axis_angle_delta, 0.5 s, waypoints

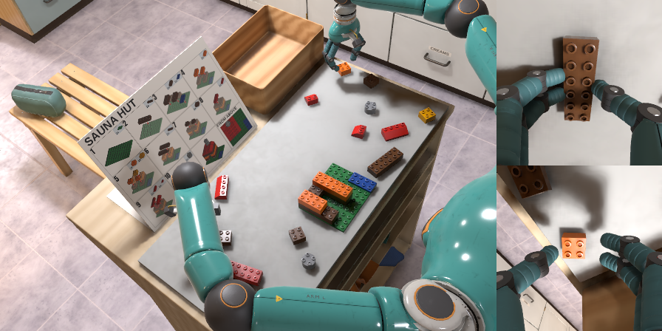R 634 -374 930, -1 0 -100, 45 89 -1, 44, tips 0 -31 145, 12 30 146, -12 30 147. L 591 271 897, 0 1 -100, 58 -81 -1, 25, tips 0 21 145, 12 -22 146, -12 -21 146. Base. Camera 46 583 1951, 45 -40 -80, -77 -63 -13

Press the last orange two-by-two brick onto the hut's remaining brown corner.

right position: 0.5 -0.7 -0.6; rotation: -0.23 -0.18 -0.96 1.7; gripper: 4.3; thumb: 0.0 0.0 0.0; index: 0.0 0.0 0.0; middle: 0.0 -0.1 0.0
left position: 0.0 0.0 0.0; rotation: -0.33 -0.14 -0.93 0.9; gripper: 1.1; thumb: 0.0 -2.3 -1.0; index: 0.0 2.0 -0.8; middle: 0.0 2.1 -0.7
base: 0.0 0.0 0.0
